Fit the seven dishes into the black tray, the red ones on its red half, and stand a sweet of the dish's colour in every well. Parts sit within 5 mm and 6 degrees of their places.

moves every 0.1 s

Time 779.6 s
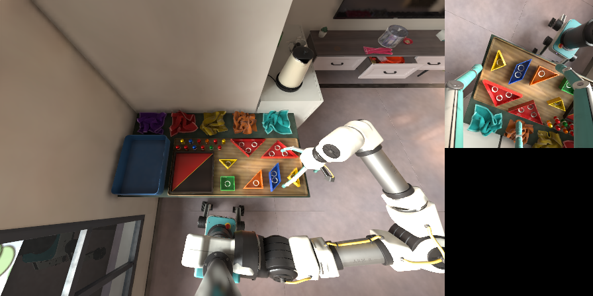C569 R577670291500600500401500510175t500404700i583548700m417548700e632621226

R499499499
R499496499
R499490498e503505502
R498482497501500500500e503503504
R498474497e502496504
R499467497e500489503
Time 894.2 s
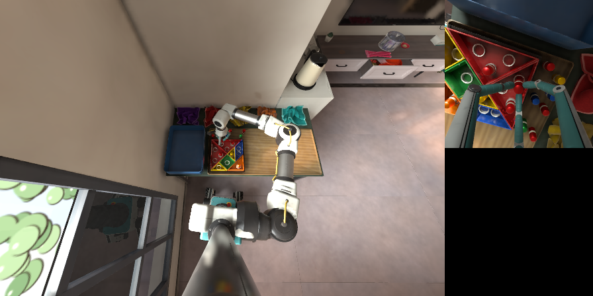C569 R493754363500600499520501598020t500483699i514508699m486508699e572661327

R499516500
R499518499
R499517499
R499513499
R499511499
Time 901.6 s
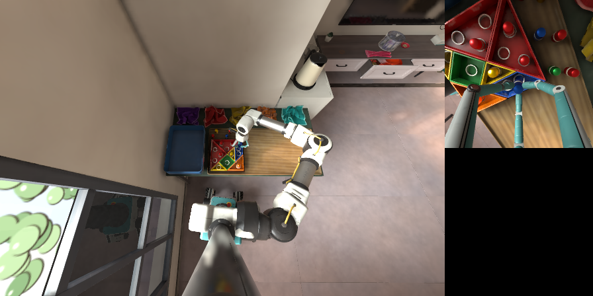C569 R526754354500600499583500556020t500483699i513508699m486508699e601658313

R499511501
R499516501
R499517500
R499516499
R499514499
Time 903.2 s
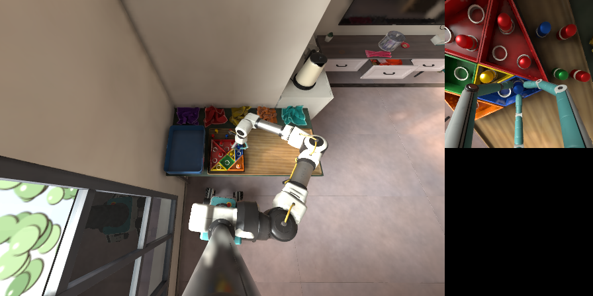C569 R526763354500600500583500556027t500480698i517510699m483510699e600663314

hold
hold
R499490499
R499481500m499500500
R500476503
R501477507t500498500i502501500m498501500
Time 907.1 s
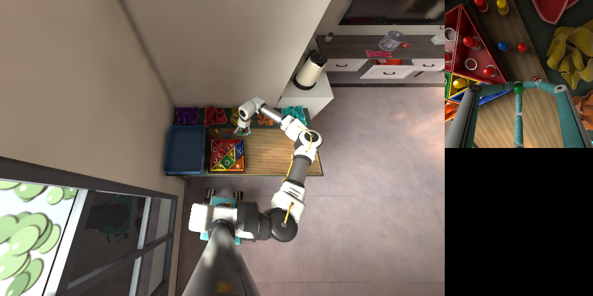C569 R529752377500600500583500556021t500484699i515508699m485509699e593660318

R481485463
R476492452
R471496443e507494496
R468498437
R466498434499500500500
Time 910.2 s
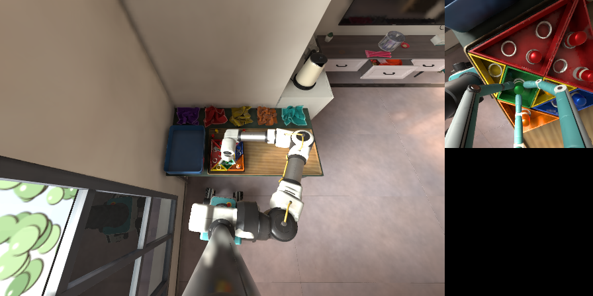C569 R503763325500600500583500556024t500482699i516509699m484509699e588664321

Rt500498500
hold
Rt500498500i501501500m499501500
Ri501501500m499501500
Rt500498500i501501500m499501500
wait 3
R499488499
R499478500
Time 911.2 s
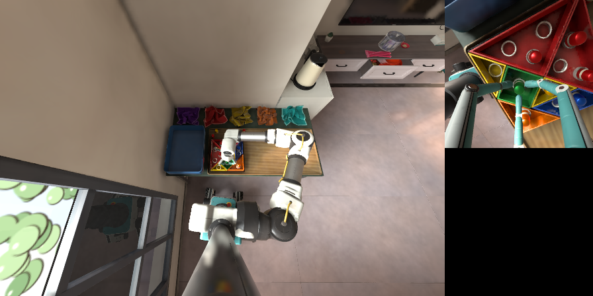C569 R503762325500600500583500556030t500478699i518511699m481511699e588664321

R499472503
R500474508t500498500i502501500m498501500
R501481517
R503489528
R504494543
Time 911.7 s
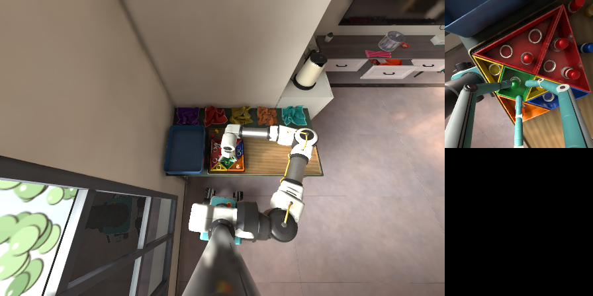C569 R504754329500600500583500556034t500476699i520512699m480512699e589660321

R506497555
R507498566
R508499573
R508499578e485501507
R509500579e480502509
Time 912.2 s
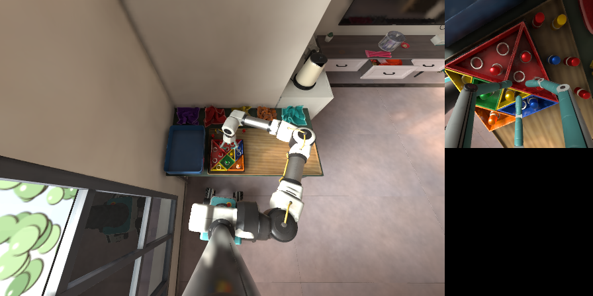C569 R506754354500600499583500556034t500476699i520512699m480512699e586660322

R509502578
R508505575
R507510567
R506514557501500500500
R505515542
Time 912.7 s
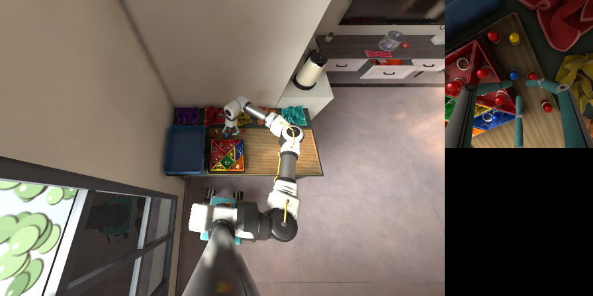C569 R509757382500600499583501556034t500476699i520512699m480512699e575663326

R503513529
R502508517
hold
hold
hold
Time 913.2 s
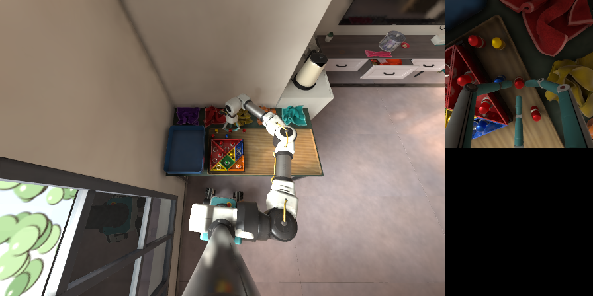C569 R511760390500600499583501556034t500476699i520512699m480512699e570666327

R499499499
hold
R499500499
R498502499
R497506500
R497512499
R498516499t500502500i498499500m502499500
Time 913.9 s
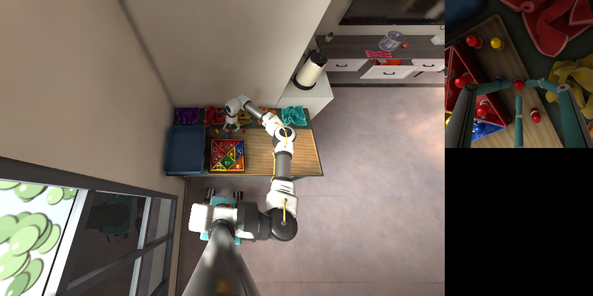C569 R510762390500600500583500556034t500476699i520512699m480512699e569667327

R498515499t500507500i493496500m507496500
R499511499t500511500i491495500m509494500
R499506499t500502500i496498499m504498499
Rt500505498i492495497m508495497
Rt500506497i491494496m510494496
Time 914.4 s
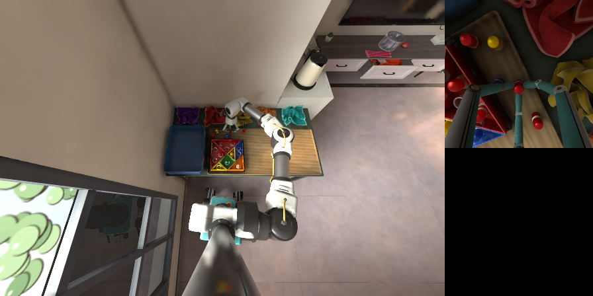C569 R510766391500600500583500556022t500482699i515509699m485509699e568669327

Ri491495497m509495497
hold
R499499499m509495497
R499495499
R499488499
R499477499
R499466499
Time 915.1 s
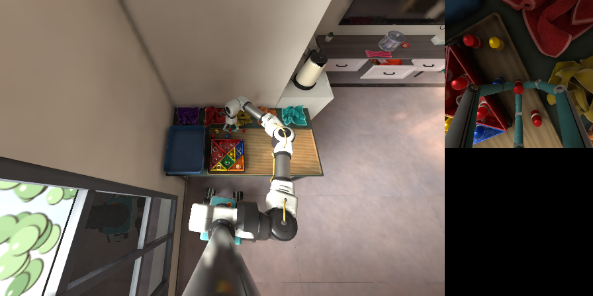C569 R510763390500600500583500556020t500483698i514508699m486508699e569668327

R499461496
R498461491
R497468482500501500500
R495477472
R492486458500502500500
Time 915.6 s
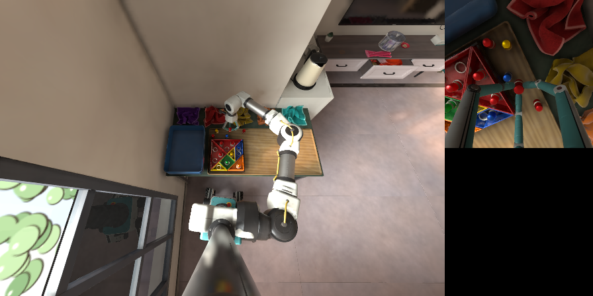C569 R509750385500600500583500555020t500483698i514508699m486508699e574661326

R490493447
R489498437499503500500
R488501433e521495492
R489505437499503500500
R490508444
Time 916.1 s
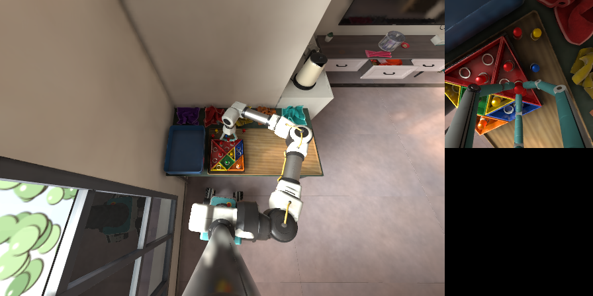C569 R505751362500600500585500552020t500483698i514508699m486508699e583658324

R492510457
R494509469499501500500
R496506482
hold
hold
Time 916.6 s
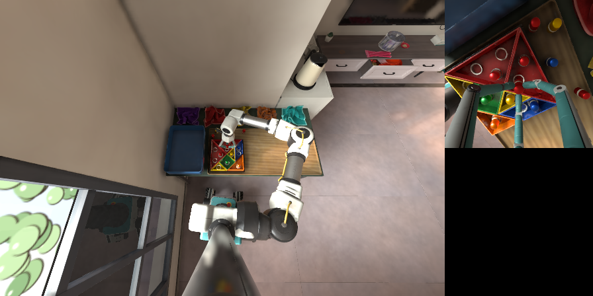C569 R504754352500600500586500551020t500483698i514508699m486508699e585659323

hold
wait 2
R499502499
R498505500
R498511500
R498515500
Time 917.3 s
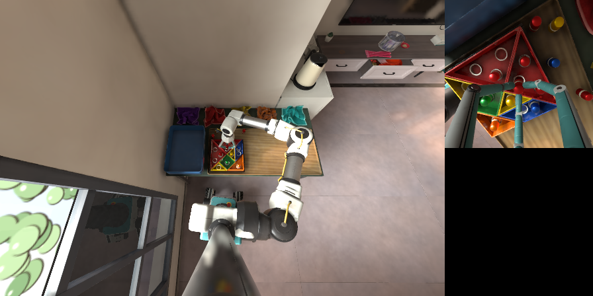C569 R504756352500600499586501551020t500483698i514508699m486508699e585660323

R499518499501500499500
R499517499
R499515499
R499511499
R499507499i491497498
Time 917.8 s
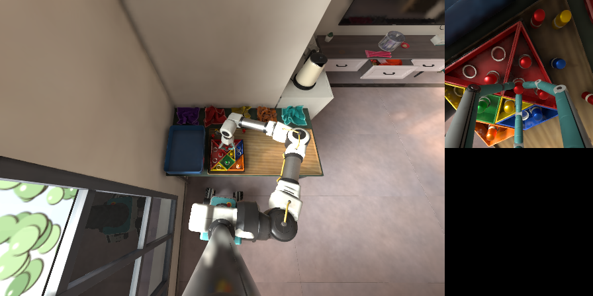C569 R504762352500600500586500551020t500483698i514508699m486508699e583664323

R499504499t500504499i493497498m507496498
Rt500501499i498499499m502499499
Rt500499500i501500500m499500500
Rt500499500i501500500m499501500
Rt500498500i502501500m499501500
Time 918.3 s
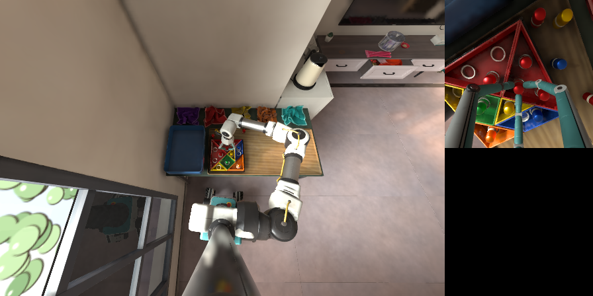C569 R504763352500600500586500551023t500482698i515509699m484509699e583664323

Rm499501500
hold
Ri501501500m499501500
Rt500499501i502501500m498501500
Rt500498501
hold
Ri501501501
hold
R499498500
R499489500
R499480500
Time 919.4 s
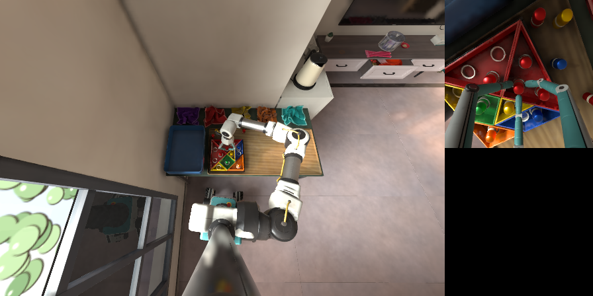C569 R504763352500600500586500551030t500479699i519511700m481511699e583664323

R499475502
R499477507t500498501i501500500m498501501
R500483516
R500490526t500498500m499501500
R500497540
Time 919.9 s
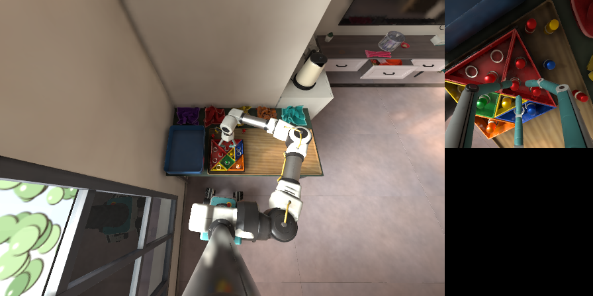C569 R504755357500600500586500551033t500477700i520511700m480512700e583661323

R500502550
R500508553
R500512549500500500500
R500513538
R500511527
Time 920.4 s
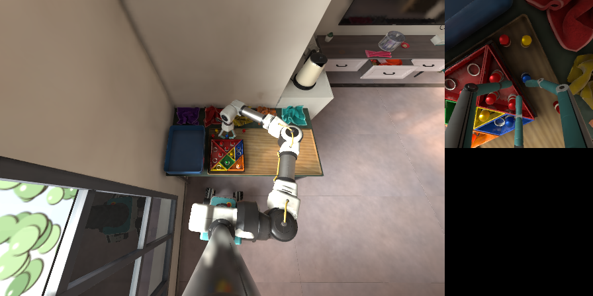C569 R504758375500600499586500551034t500476699i520511700m480512699e574664326

R500507516
hold
hold
hold
hold
hold
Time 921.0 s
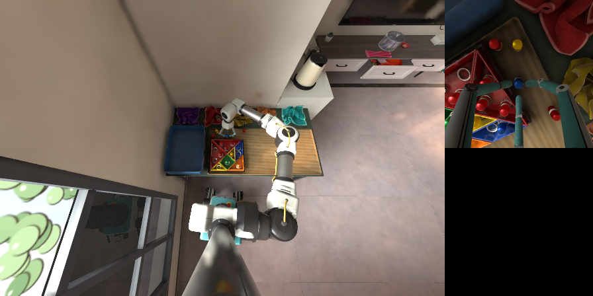C569 R504760379500600500586500551034t500476699i520511700m480512699e572665326

R498502499
R497505500
R496511499
R497515499t500502500i497498499m502499500
R498514499t500508500i495497499m507496500
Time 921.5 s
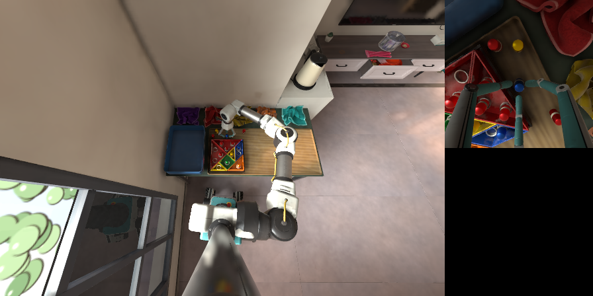C569 R503763379500600500586500551033t500477699i520511700m480512699e571667326

R499511499t500511500i495498500m509495500
Rt500505500i496498500m504498500
Ri496498500
Rt500503499i495497498m505497498
Rt500508497i491495496m511493496
Rt500509497i490495496m512493496
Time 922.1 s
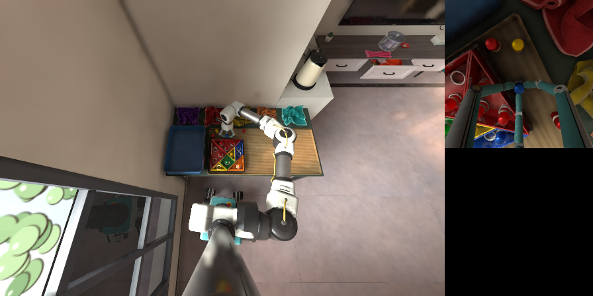C569 R503766380500600500586500551020t500485699i515509699m486508699e571669326

R500499499m511493496
R500494499
R500488500
R499477500t500506499i492496498m509494497
R499467499t500505499i494496499m508495498
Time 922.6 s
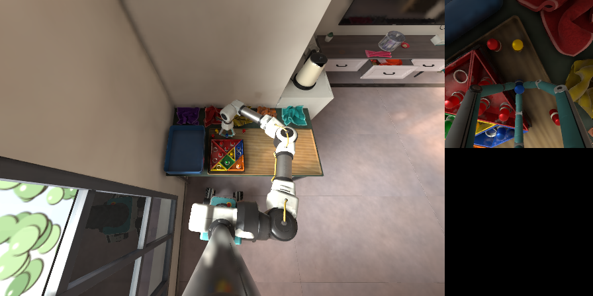C569 R503762379500600500586500551020t500485699i515509699m486508699e571667326

R501462496
R503461492500498500500i494496498
R509468483500496500500i493497497
R515476473500494500500e528483492
R523486460500491500500
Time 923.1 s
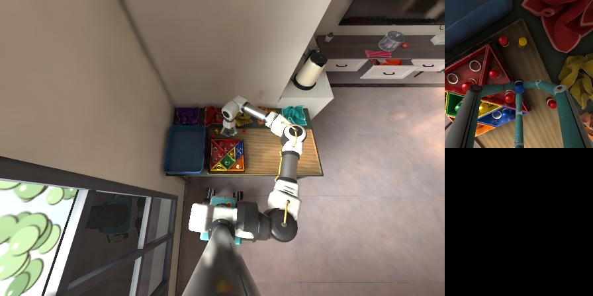C569 R507750374500600500584500555020t500485699i515509699m486508700e578660325

R531492449499488500500
R536497440499485500500
R538499436499484500500
R536500439499485500500
R531501446499487500500
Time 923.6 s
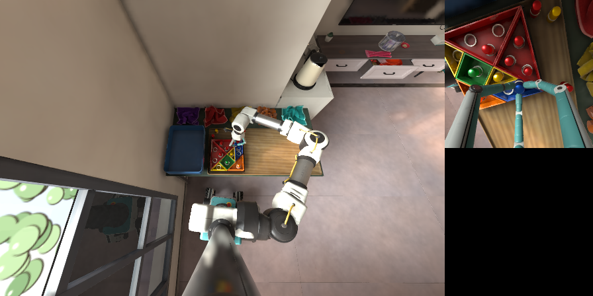C569 R520749352500600500572500570020t500485699i515509699m486508700e597656316

R523502459499490500500t500506498i493496498m509494496
R515502471499493500500t500505498i494497498m508494496
R508501482
Rm507495497
hold
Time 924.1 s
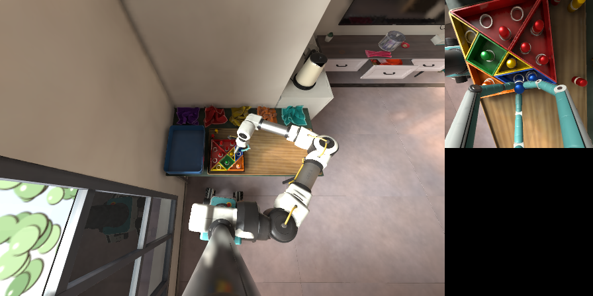C569 R526750343499600500566501575020t500484699i515509699m486508699e605656310

hold
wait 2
R499508499500500499500
R498516499
R498522499
R498523499
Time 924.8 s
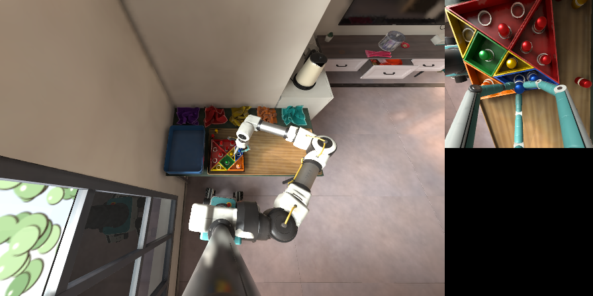C569 R526753343500600499566500575020t500484699i515509699m486508699e605658311

R499521499
R499518499
R499514499
R499511499
R499507499
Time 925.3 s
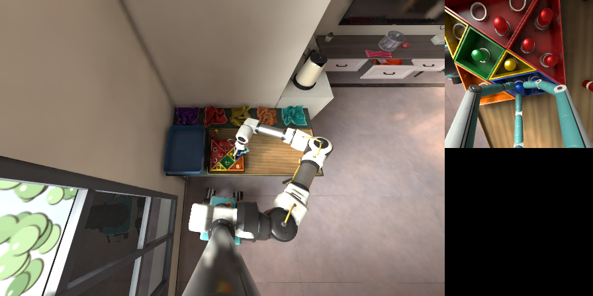C569 R526761343500600499566500575020t500484699i515509699m486508699e604662311

R499504499t500504499i495497499m506496498
Rt500501500i498499500m502499500
Rt500499500i501500500m499500500
Rt500499500i501501500m499501500
Rt500498500i502501500m498501500
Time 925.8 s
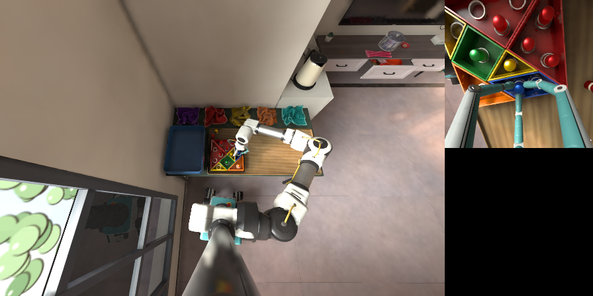C569 R526762343500600499566500575023t500483699i516509699m485509699e604663311

Rt500498500i502502500m498501500
Rt500498500
Rt500497500i501501500m498501500
hold
Rt500498500
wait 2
R499489500e501492500
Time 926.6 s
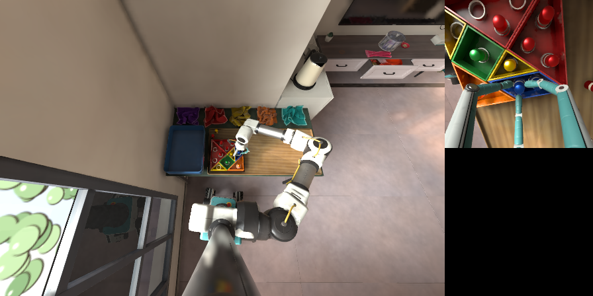C569 R526762343500600499566500575030t500478699i518511699m482510700e604663311

R499480500i501500500
R500475504
R501477508t500498500i502501500m498501500
R504483520
R508489533
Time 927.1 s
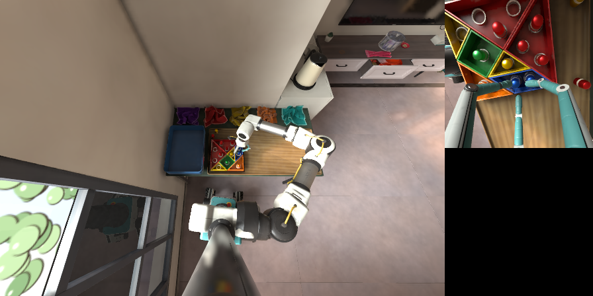C569 R526755347500600500566500575033t500477699i520512699m480511700e604658311

R512495550
R516498565
R519501576
R521504581
R520509576
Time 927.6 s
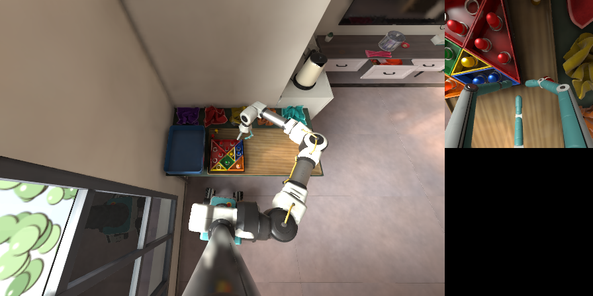C569 R533755373500600498566501575034t500477699i520512699m480512700e598660315

R517513566
R513514550
R509512535
R505508520
hold
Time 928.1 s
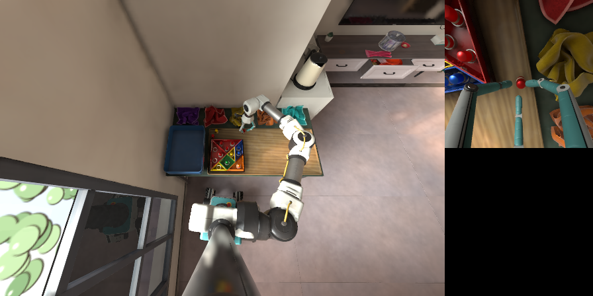C569 R538760390500600499566501575034t500477699i520512699m480512700e588665320

R500501503
R500499501501500500500
hold
hold
R498502499
R497505500
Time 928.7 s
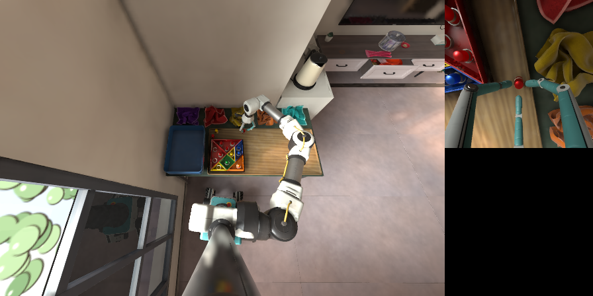C569 R538761391500600499566500575034t500477699i520512699m480512700e588665320

R497511500
R498515500t500502500i498499500m503498500
R499515499t500508500i493496500m508496500
R499511498t500501500i499499500m502499500
Rt500505499i493496498m507496498
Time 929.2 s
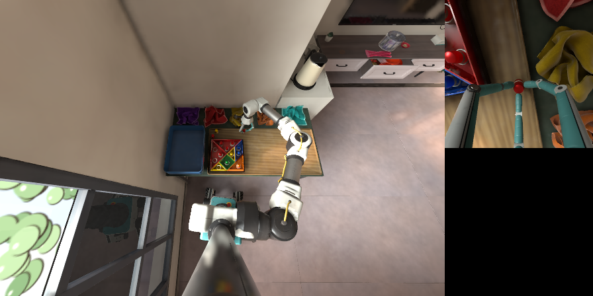C569 R537766391500600499566501575023t500482699i516509699m485509700e586668320

Rt500509497i489494496m511493496
hold
Rt500508498i490494497
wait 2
R499494499
R499488499
R499476500
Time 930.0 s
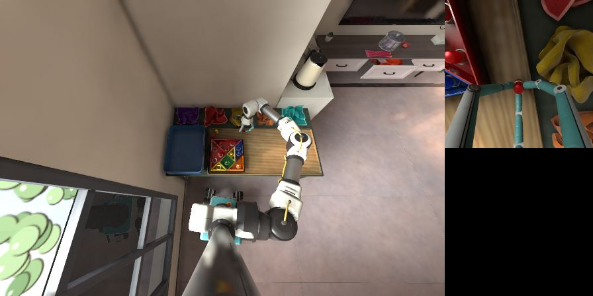C569 R537765390500600499566500575020t500483699i515508699m486508699e587668320

R499467499e505481500
R497462497
R494462493
R486469485
R478477477
